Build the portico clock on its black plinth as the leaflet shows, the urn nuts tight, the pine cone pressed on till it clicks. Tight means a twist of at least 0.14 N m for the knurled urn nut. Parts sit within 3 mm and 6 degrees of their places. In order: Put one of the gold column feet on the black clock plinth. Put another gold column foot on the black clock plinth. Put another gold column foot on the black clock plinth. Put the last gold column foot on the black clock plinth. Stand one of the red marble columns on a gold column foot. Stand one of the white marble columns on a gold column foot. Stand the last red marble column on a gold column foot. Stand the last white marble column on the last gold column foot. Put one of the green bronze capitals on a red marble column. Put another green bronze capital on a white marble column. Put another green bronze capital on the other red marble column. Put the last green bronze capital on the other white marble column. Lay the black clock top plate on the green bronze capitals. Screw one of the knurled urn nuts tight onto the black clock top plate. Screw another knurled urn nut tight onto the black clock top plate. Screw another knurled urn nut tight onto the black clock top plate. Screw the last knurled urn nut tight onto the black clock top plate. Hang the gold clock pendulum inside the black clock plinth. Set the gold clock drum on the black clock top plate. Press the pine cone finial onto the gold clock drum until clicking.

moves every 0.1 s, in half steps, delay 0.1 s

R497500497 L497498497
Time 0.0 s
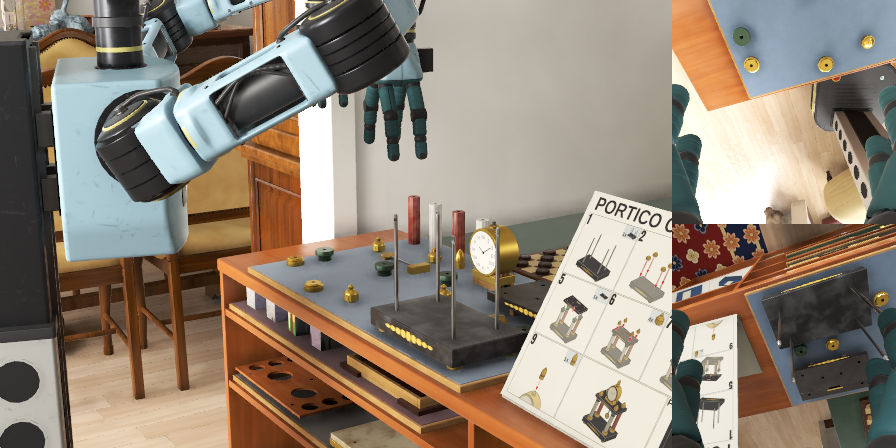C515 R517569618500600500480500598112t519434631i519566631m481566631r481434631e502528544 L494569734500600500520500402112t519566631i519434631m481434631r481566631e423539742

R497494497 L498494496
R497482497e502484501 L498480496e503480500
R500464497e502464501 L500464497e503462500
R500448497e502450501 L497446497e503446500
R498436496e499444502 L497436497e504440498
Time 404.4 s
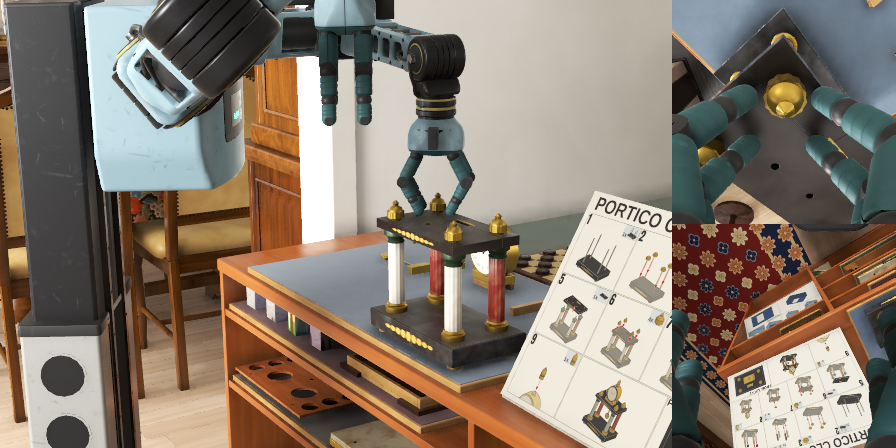C515 R500546555500600500502500600112t519434631i519566631m481566631r481434631e470520491 L536601657500600500600500500032t518524631i519476631m481476631r481523631e499540724

L518498505500368500500e505500496
L515498510500368500500e500504500
L513500514500368500500e500502500
L511500517501368498500
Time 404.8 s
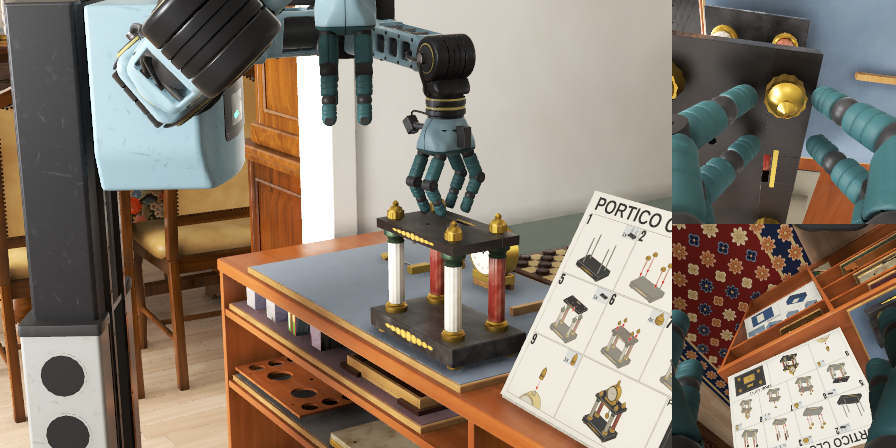C515 R500547555500600500502500600112t519434631i519566631m481566631r481434631e470520491 L539600659500600500568500573032t518524631i519476631m481476631r481523631e500540724

L507498520500368500500
L505498521500370500500
L500500521500382500500
L498500517500400500500
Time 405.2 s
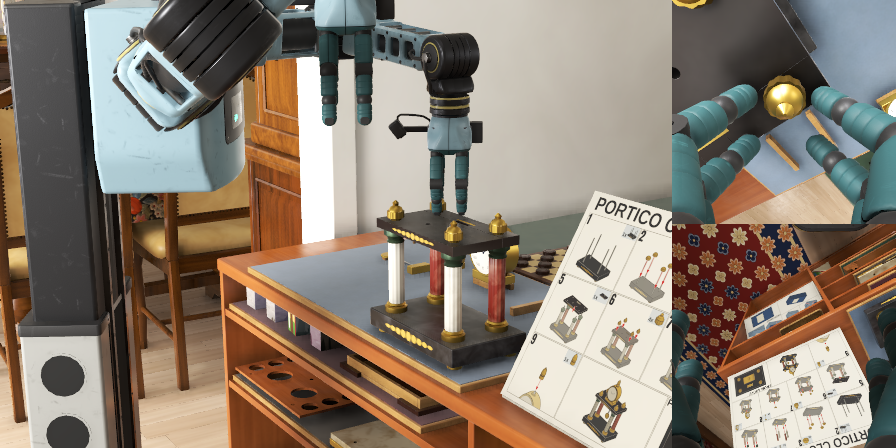C515 R501546555500600500502500600112t519434631i519566631m481566631r481434631e470521491 L541600662500600500496500600032t518524631i519476631m481476631r481523631e498540726

L496500512500436500500
hold
L497498501
L498498499500498500500
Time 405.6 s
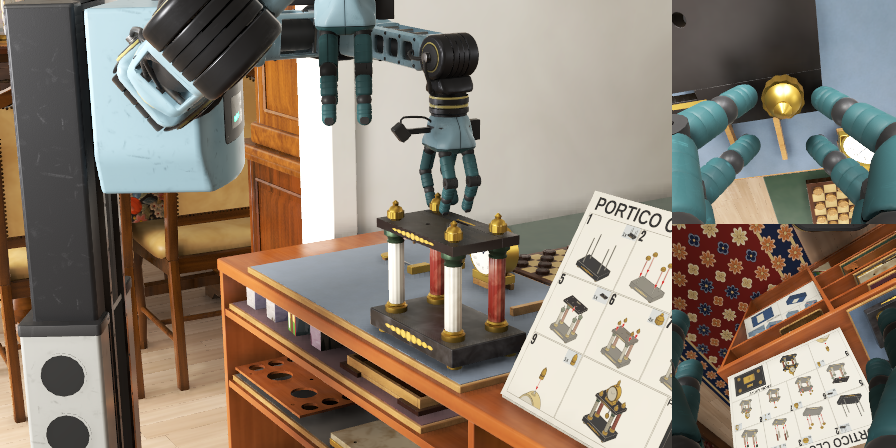C515 R500546555500600500502500600112t519434631i519566631m481566631r481434631e470521491 L541601664500600500468500595032t518524631i519476631m481476631r481523631e497541726

hold
hold
Lt500494500i500506499m500505500r500496500
Lt500490500m500510500
Lt500495500i500505500m500504500r500496500
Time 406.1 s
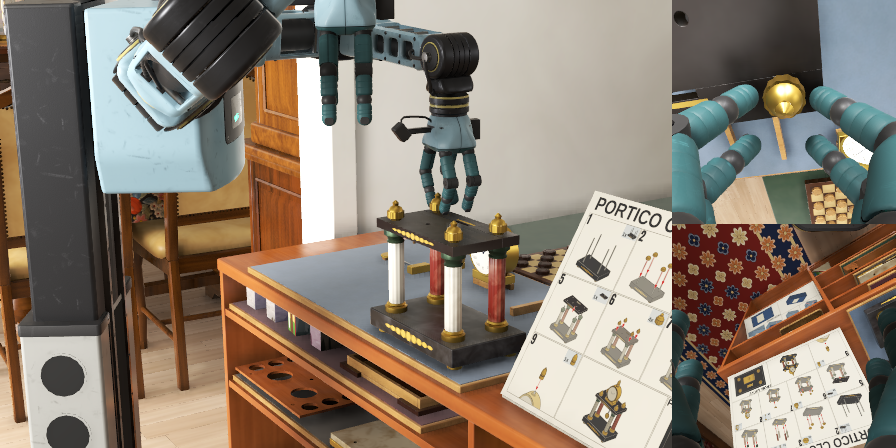C515 R500546555500600500502500600112t519434631i519566631m481566631r481434631e470521491 L541600664500600500468500595024t518520631i519479631m481479631r481521631e497541726

Li500504500m500504500r500496500
Lt500501499i500499500m500503500r500496500
Lt500501500r500496500
Lt500493498i500510497m500508497r500492497
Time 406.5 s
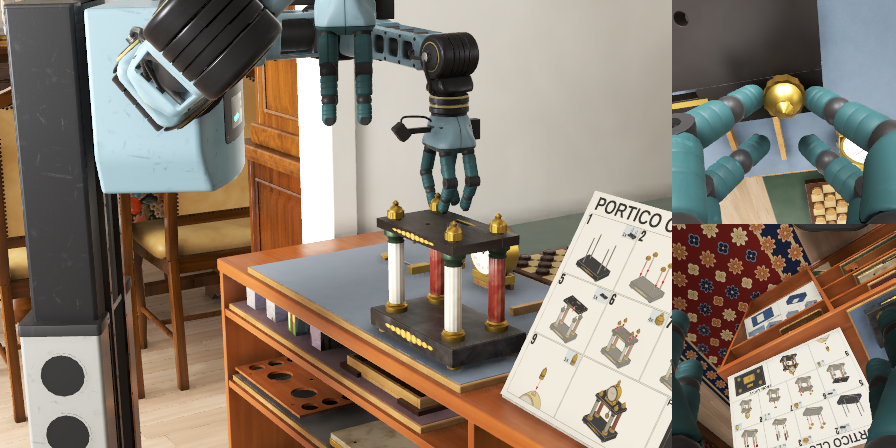C515 R501546555500600500502500600112t519434631i519566631m481566631r481434631e470521491 L541600664500600500468500595024t518520631i519480631m481484631r481517631e497541726

Lt500480492i500529487m500525487r500475487
Lt501471485i500541474m500537475r500463475
Lt501474486i500538477m500528481r500472481
L498498499500506500500t500476488i500536479m500522486r500478486
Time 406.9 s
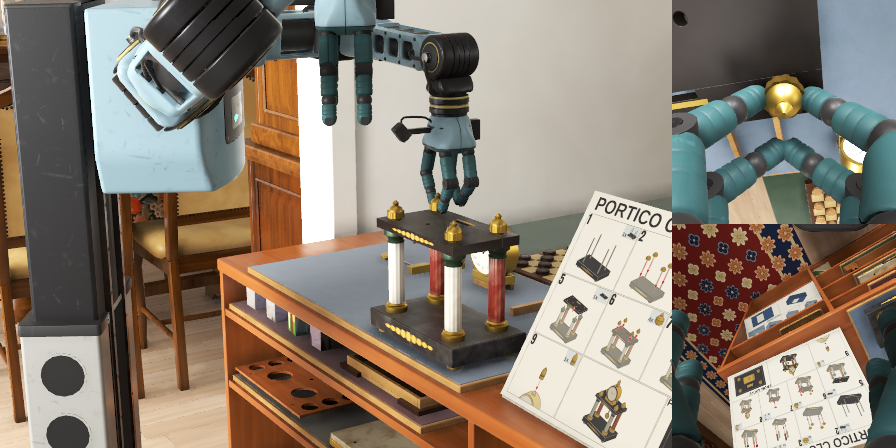C515 R501546555500600500502500600112t519434631i519566631m481566631r481434631e470521491 L541601664500600500468500595017t519516630i519483630m481496626r481505626e497541726

L498498495500532500500
L499498490500564500500
L497498485500596500500t500477489i500535479m500521486r500479487e513492489
L494498481500616500500t500476489i500536479m500522486r500478486
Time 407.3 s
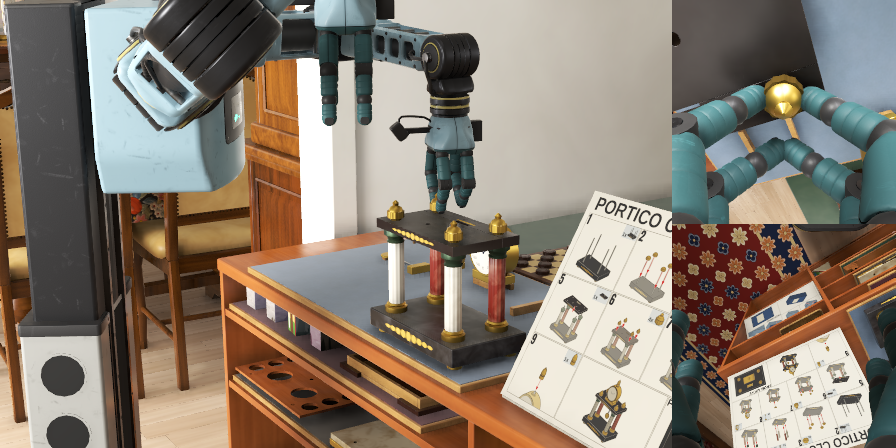C515 R501546555500600500502500600112t519434631i519566631m481566631r481434631e470520491 L541601662500600500501500600017t518516630i519483630m481495626r481506626e498540725

L491498479500628500500
L487498482500632500500t500477490i500535480m500521487r500479487
L483498484500634500500
L480498487501632498500t500478490i500533481m500520488r500480488
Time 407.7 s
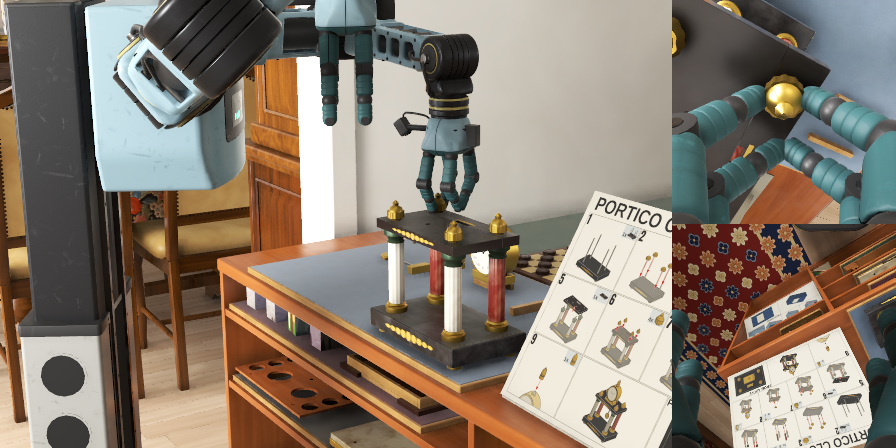C515 R501547555500600500502500600112t519434631i519566631m481566631r481434631e470520491 L540601659500600500572500569017t519517630i519483630m481496626r481506626e500540724

L478498490500632500500i500532482m500519488r500481489e499496502
L476498494500632500500t500479490i500531483m500518489r500482489e500492500
L476498498500634500500t500479491i500531484m500517490r500482490
L476498503500634500500t500480491i500530484r500483490
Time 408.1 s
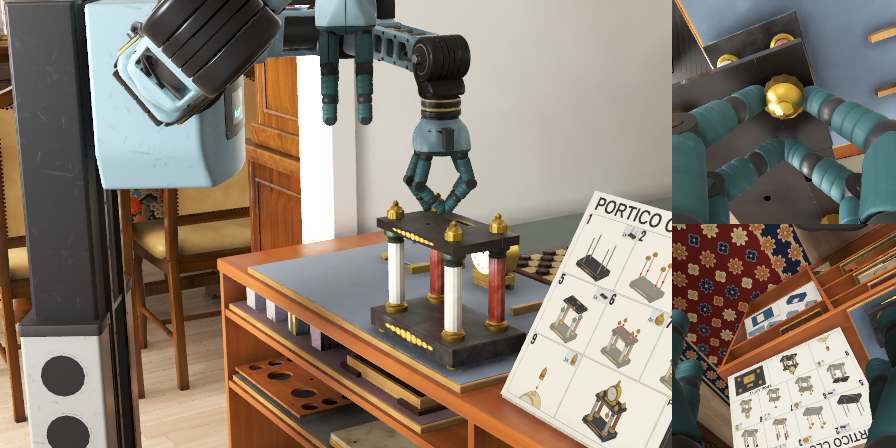C515 R501547555500600500502500600112t519434631i519566631m481566631r481434631e470520491 L536601657500600500600500495018t519517630i519483630m481495627r481506627e499539724

L477498508500632500500
L480498512500632500500i501530485m500516491r500483491
L483498516500632500500t500481492i501529485r500484491
L485498519500632500500i501529485e484494512
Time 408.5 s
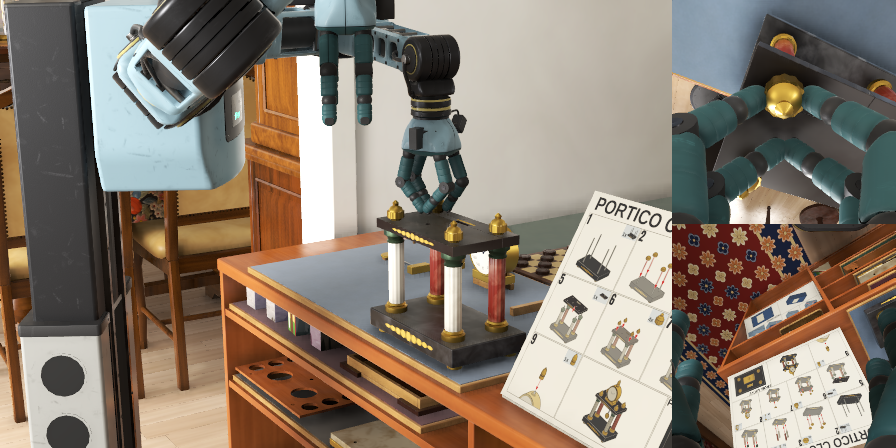C515 R500546555500600500502500600112t519434631i519566631m481566631r481434631e470520491 L533601659500600500564500423018t519517630i519483630m481495627r481506627e497540726

L489500521500632500500i501529485e484492512
L493500521500634500500e484492512
L498498521500634500500
L502498522500634500500i501528485m500515491r500485491
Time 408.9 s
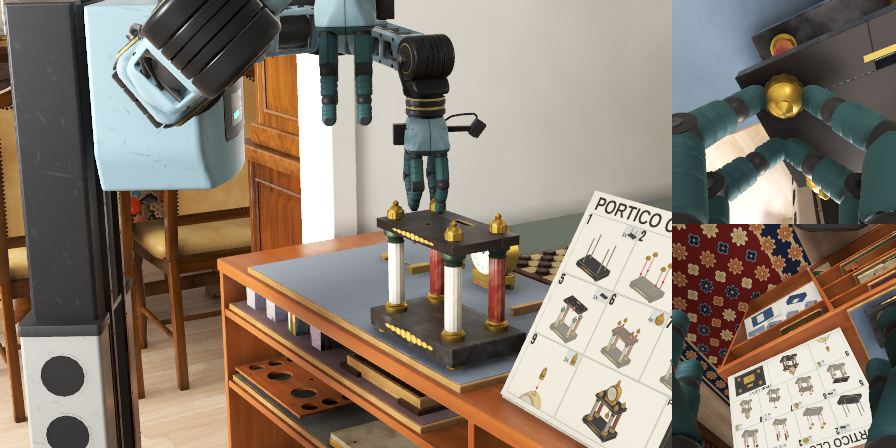C515 R500546555500600500502500600112t519434631i519566631m481566631r481434631e470520491 L532601663499600500488500401018t519517630i519483630m481495627r481506627e494538729

L507498520500632500500t499482493i501528486r500485492
L511498517500632500500
L513498514500632500500
L515500510500634500500i501528487m500514492e502494501
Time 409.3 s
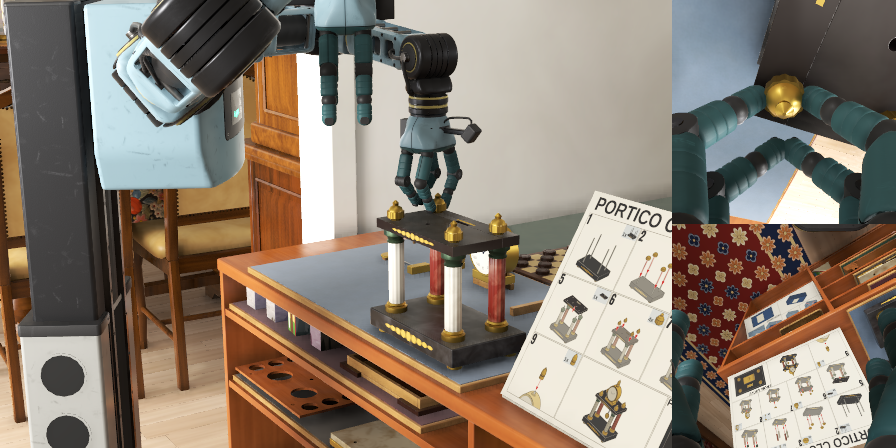C515 R500546555500600500502500600112t519434631i519566631m481566631r481434631e470520491 L534601666499600500419499441018t518517630i519483630m481495627r481506627e493539730

L517500507498634499500i501527487r500486492
L519498503498634499500t500483493i501527487m500513492
L519498499500632500500i501527487m500513493r500487493
L519498494501630498500t500484493i501526487
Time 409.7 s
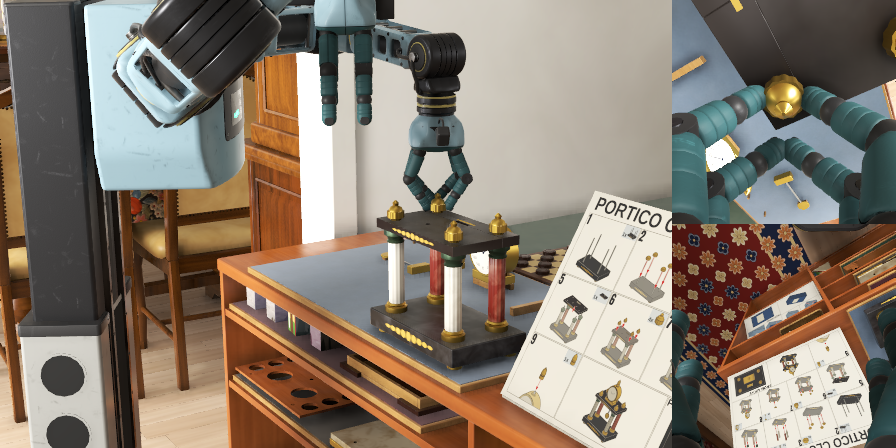C515 R500546555500600500502500600112t519434631i519566631m481566631r481434631e470520491 L537601667499600500402499519018t518517630i519483631m481495627r481506627e494538729

L515498492501620498500i502526487m500512493
L512498491500602500500i502526487e514494491
L506498494500566500500i502526487
Li502526487
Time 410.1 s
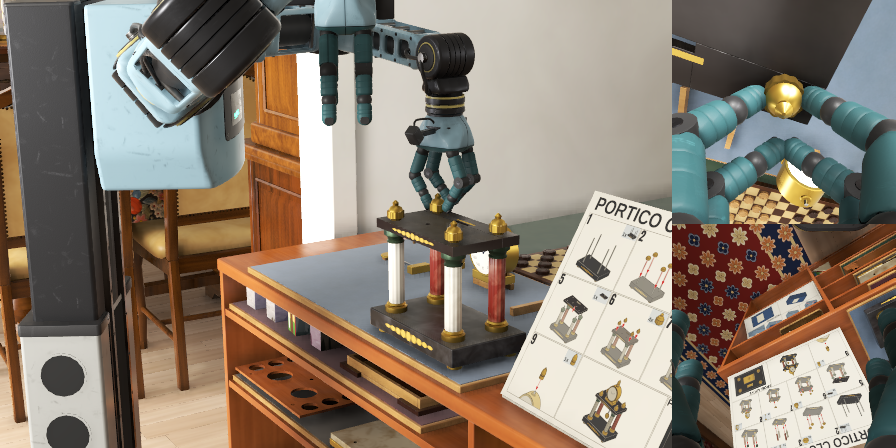C515 R501546555500600500502500600112t519434631i519566631m481566631r481434631e470520491 L540601665500600500432500573018t518517630i519483631m481495627r481506627e496538727

Li502526487m500513493
Li502526487
Li502526487
Lt500487495i501520491m500510495r500490495
L497498501500496500500t500496499i500507498m500503499r500497499
L497498501500488500500t500501500i500499500m500499500r500501500
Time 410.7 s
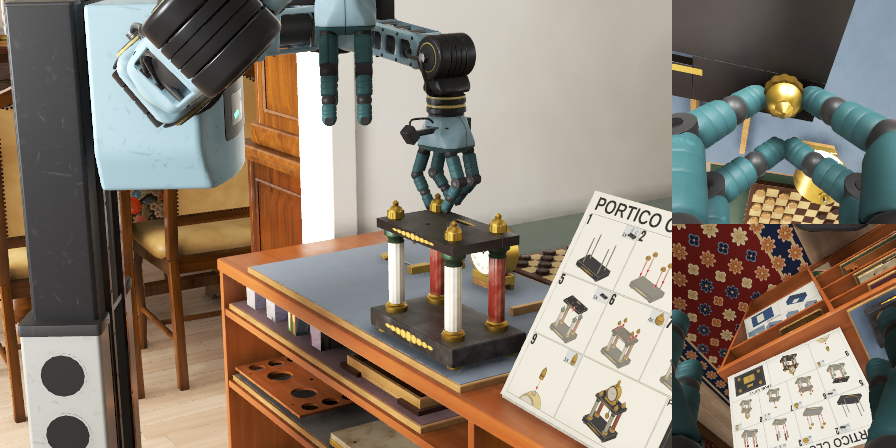C515 R501546555500600500502500600112t519434631i519566631m481566631r481434631e470520491 L540601665500600500435500576018t519517630i519482631m481495627r481506627e496538727

L494500503500462500500t500503500i500497500m500497500r500503500
L489500508500432500500t500505500i500495500m500495500r500505500
L484500509500404500500t500507500i500493500m500488502r500511502
L480498507500384500500t500506500m500487503r500513503
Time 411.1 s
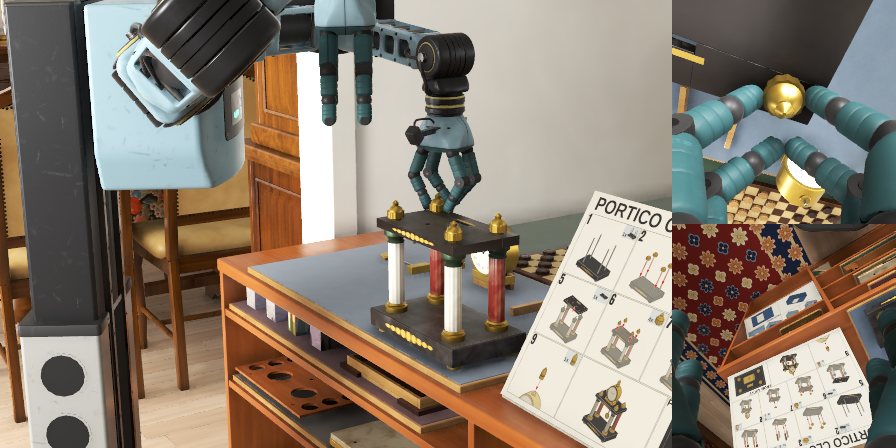C515 R501546555500600500502500600112t519434631i519566631m481566631r481434631e470520491 L539601666500600500417500555027t518521631i519478631m481491628r481510627e495538728

L478498504500374500500t500502500i500498500m500488503r500511503
L477500501500368500500i500501500m500492502r500508502e492496507
L477500497500368500500m500495501
L479500493500368500500i500501500
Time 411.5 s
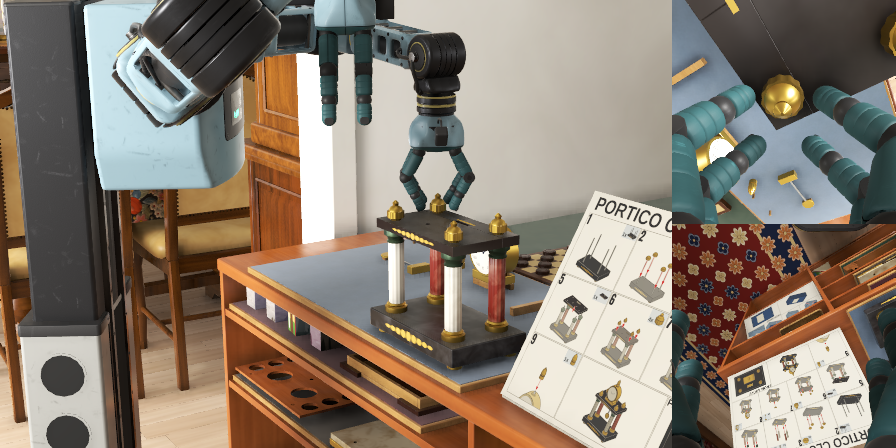C515 R500546555500600500502500600112t519434631i519566631m481566631r481434631e470520491 L535601667500600500402500481034t518525631i519475631m481478631r481522631e493538730

L482498488500368500500
L483498486500368500500
L486500483500368500500
L490500481500368500500e510502494
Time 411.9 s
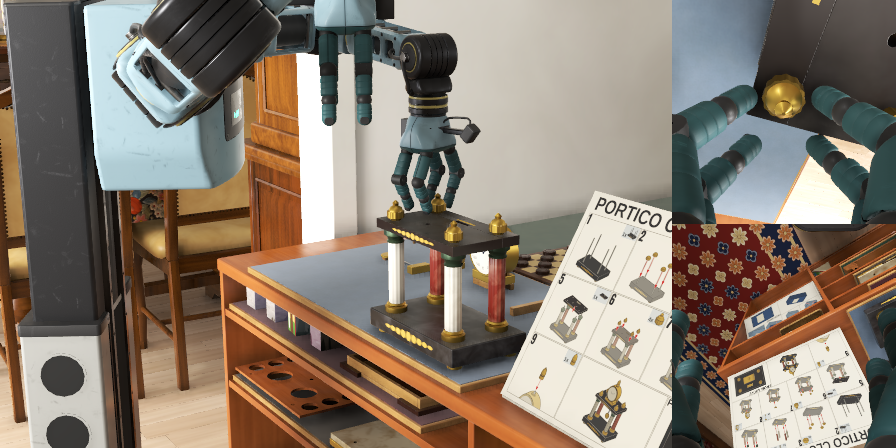C515 R500546555500600500502500600112t519434631i519566631m481566631r481434631e470520491 L532601665499600500446500416033t518524631i519476631m481477631r481523631e493539729

L495500479500368500500e514500491
L498498478500368500500e517496489
L504498480500368500500
L506498481500368500500
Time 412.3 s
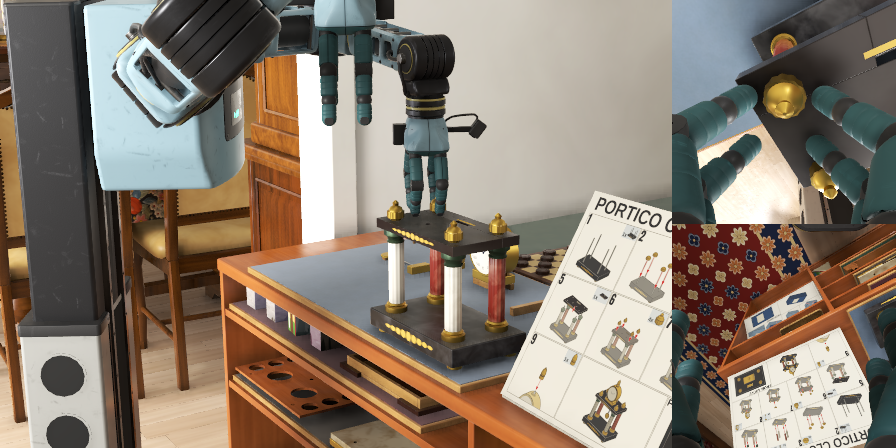C515 R500547555500600500502500600112t519434631i519566631m481566631r481434631e470520491 L532601661499600500524500403033t518524631i519476631m481477631r481523631e496539727

L511498483500368500500
L512500486501368498500
L515500490501368498500
L517500493500368500500
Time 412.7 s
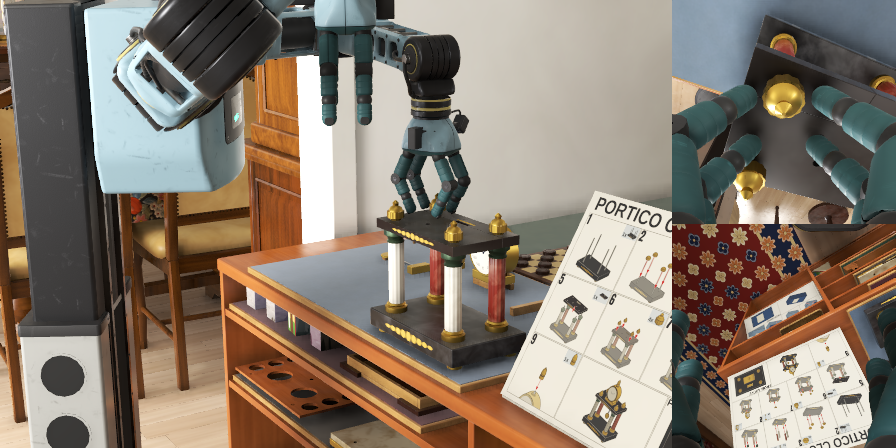C515 R501546555500600500502500600112t519434631i519566631m481566631r481434631e470520491 L534601658500600500587500451033t518524631i519476631m481477631r481523631e499540725

L519500499500368500500e508500493
L519498503500368500500e509494491
L517498507500368500500
L516500509500368500500
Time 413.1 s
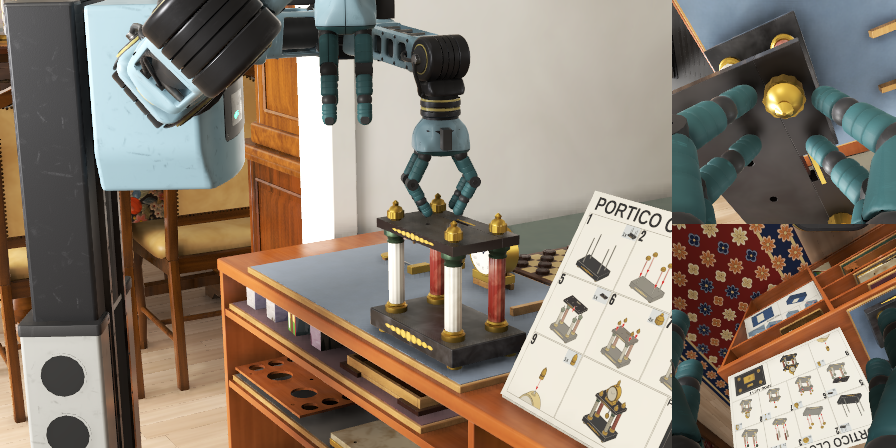C515 R501547555500600500502500600112t519434631i519566631m481566631r481434631e470520491 L538601658500600500595500530033t518524631i519476631m481477631r481523631e500539724

L516498513501368498500
L511500517501368498500
L507500520500368500500
L503500520498370499500
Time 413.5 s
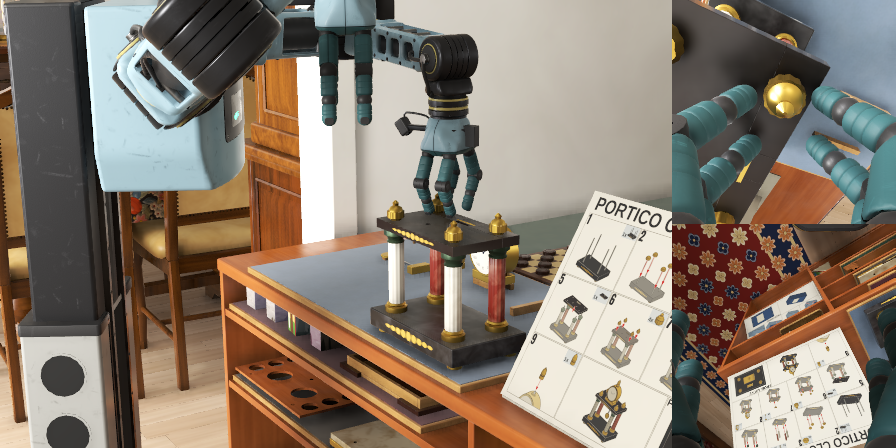C515 R501546555500600500502500600112t519434631i519566631m481566631r481434631e470520491 L540601660500600500544500590033t518524631i519476631m481477631r481523631e499540725

L501498519500382500500e491494509
L498498517500400500500e492492507
L496498512500436500500e492496507
L495500504500468500500
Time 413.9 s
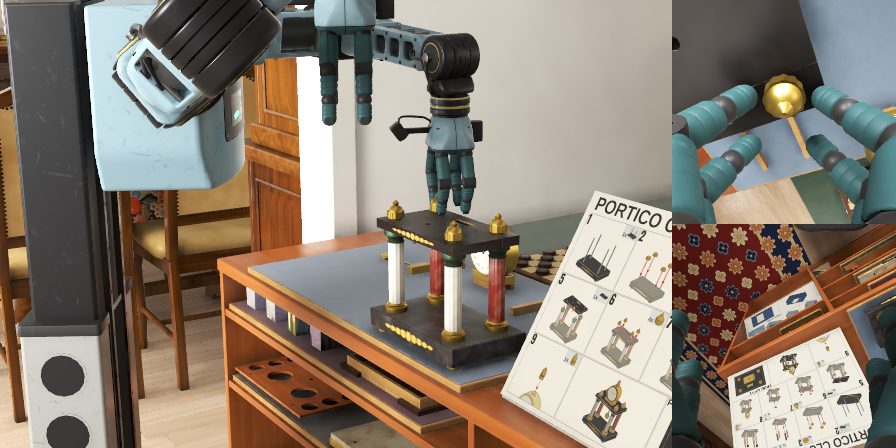C515 R500546555500600500502500600112t519434631i519566631m481566631r481434631e470520491 L541601663500600500476500597033t518524631i519476631m481477631r481523631e497540726

hold
hold
hold
Lt500496500i500505500m500504500r500496500
hold
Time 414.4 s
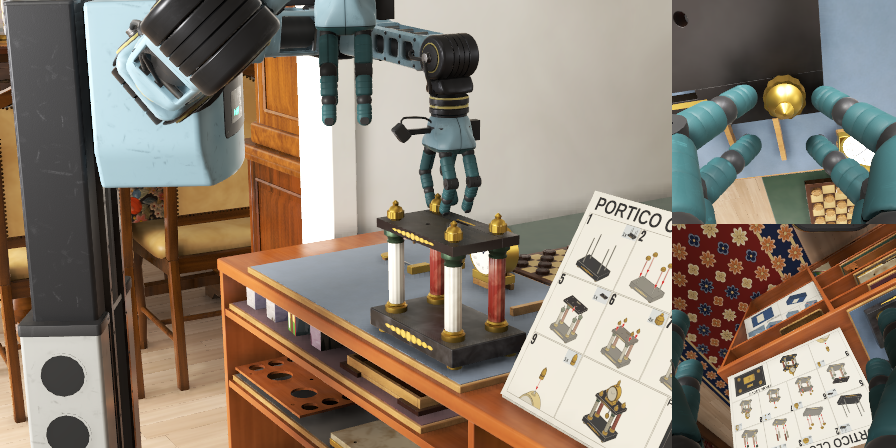C515 R501547555500600500502500600112t519434631i519566631m481566631r481434631e470519491 L541601663500600500468500595033t518524631i519476631m481477631r481523631e497540726

Lt500496500i500505500m500504500r500496500
Lt500496500i500505500m500504500r500496500
Lt500496500i500505500m500504500r500496500
Lt500496500i500501500m500504500r500496500
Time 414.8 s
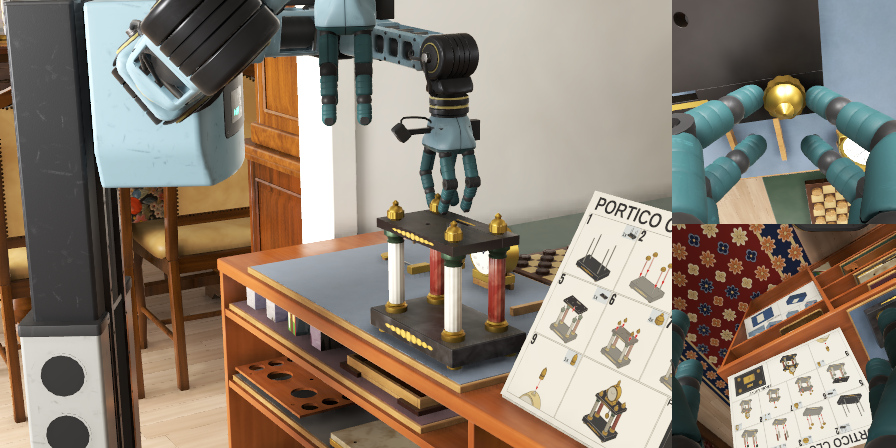C515 R500546555500600500502500600112t519434631i519566631m481566631r481434631e470519491 L541601663500600500468500595023t518520631i519481631m481481631r481519631e497540726

Lt500501500m500504500r500496500
Li500500499m500504500r500496500
Lm500504500r500496500
Lm500504500r500496500
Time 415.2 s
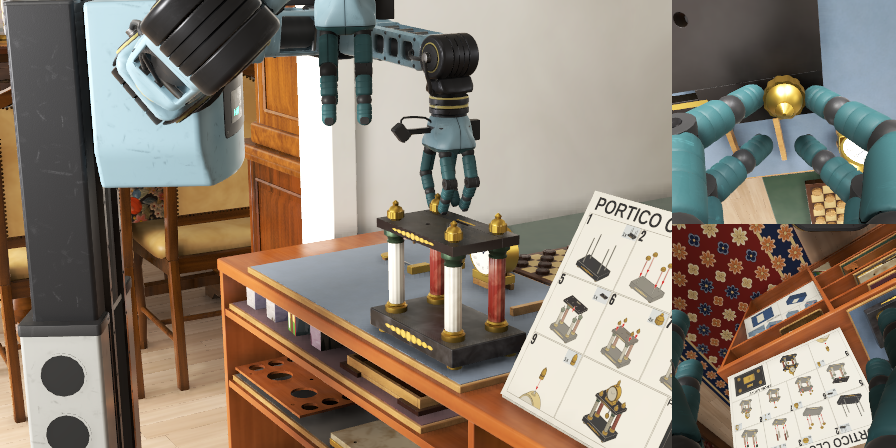C515 R500546555500600500502500600112t519434631i519566631m481566631r481434631e470519491 L541601663500600500468500595024t518520631i519481631m481486631r481514631e497540726

Lm500504500r500496500
Lm500504500r500496500
Li500499500m500504500r500496500
Lt500493498i500510497m500509496r500491496
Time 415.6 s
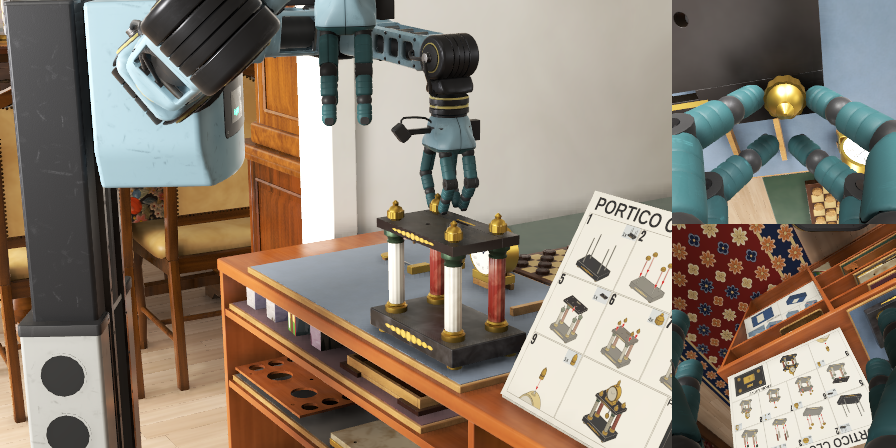C515 R500546555500600500502500600112t519434631i519566631m481566631r481434631e470519491 L541601663500600500468500595024t518520631i519481631m481490631r481510631e497540726

Lt500485495i500522492m500519490r500481490
Lt500479491i500531485m500526483r500474483
L497498501500506500500m500524485r500476485
L499498497500530500500
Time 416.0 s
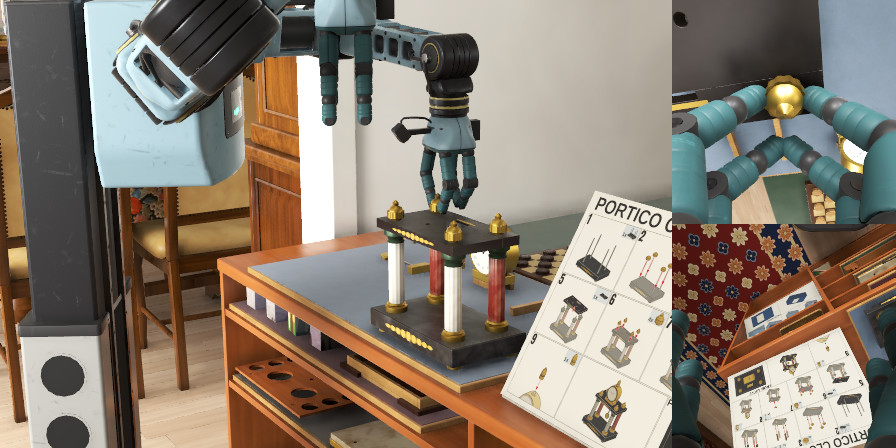C515 R501546555500600500502500600112t519434631i519566631m481566631r481434631e470519491 L541601663500600500468500595018t518517630i519483630m481495629r481505629e497540726

L500498491500562500500
L499498486500592500500
L496498482500614500500
L492498482500624500500
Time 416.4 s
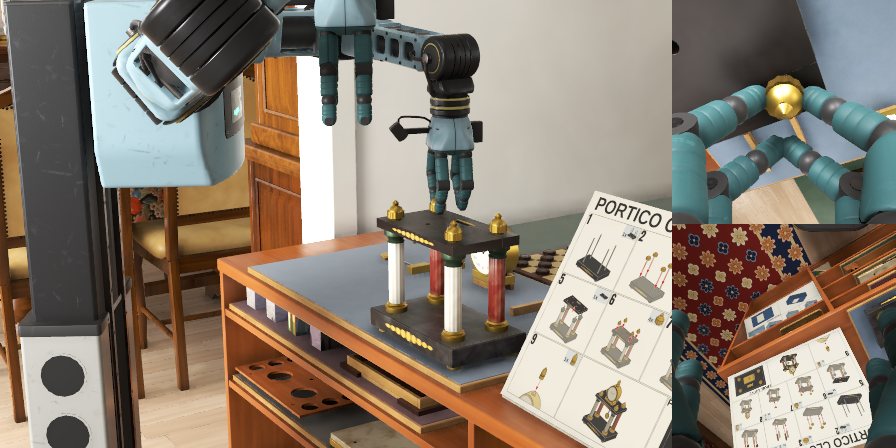C515 R500546555500600500502500600112t519434631i519566631m481566631r481434631e470519491 L541601662500600500508500600018t518517630i519483630m481495629r481505629e499540725

L489498483500626500500
L486498483500628500500e506496497
L483498486500628500500e507492495
L481498490500628500500e504490497
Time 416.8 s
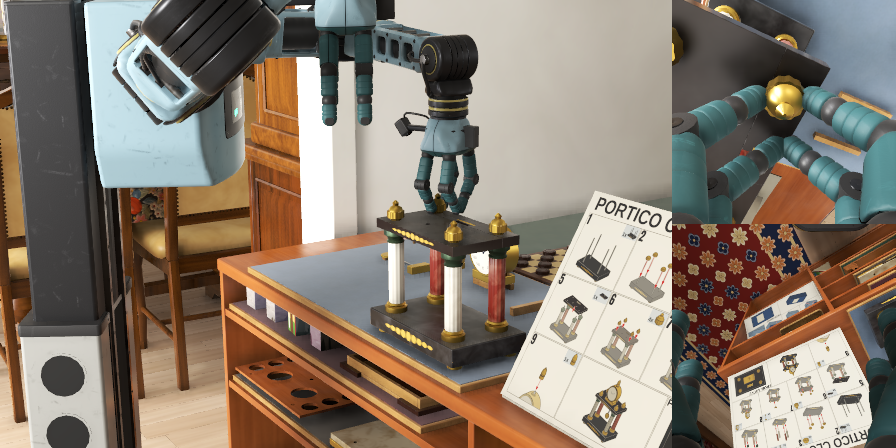C515 R501547555500600500502500600112t519434631i519566631m481566631r481434631e470520491 L539601659500600500576500565018t518517630i519483630m481495629r481505629e500540724

L479498493500626500500
L477498497500628500500
L477498501500628500500
L478498504500628500500
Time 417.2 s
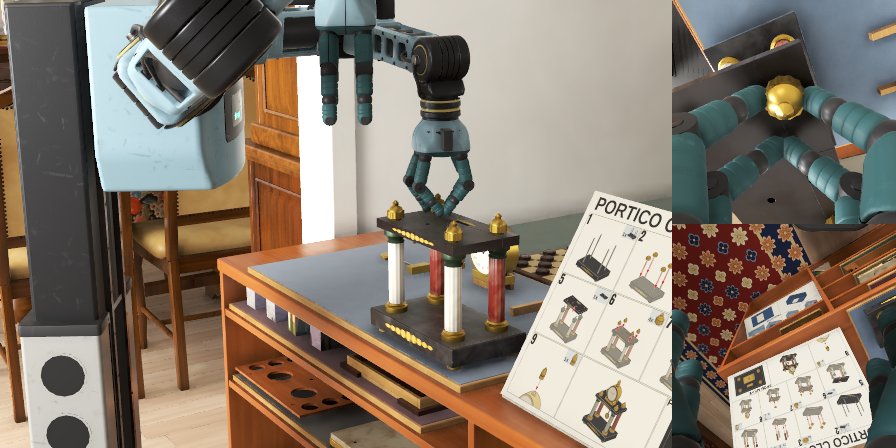C515 R501546555500600500502500600112t519434631i519566631m481566631r481434631e470520491 L536601657500600500600500492018t519517630i519483630m481495629r481505629e499539725

L479498509500626500500
L482498513500626500500
L483498514500628500500e486492513
L486498517500628500500
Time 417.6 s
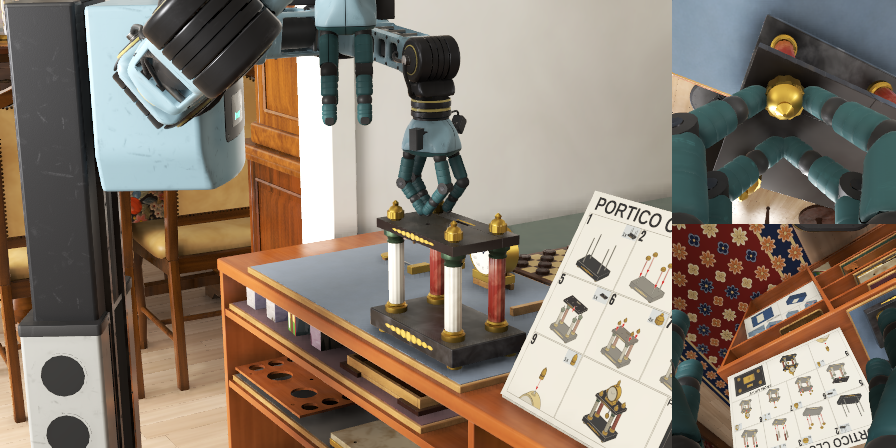C515 R501546555500600500502500600112t519434631i519566631m481566631r481434631e470520491 L533601659500600500565500424018t519517630i519483630m481495629r481505629e497539727

L490498519500628500500
L494498519500628500500
L498498520500628500500
L503498520500628500500
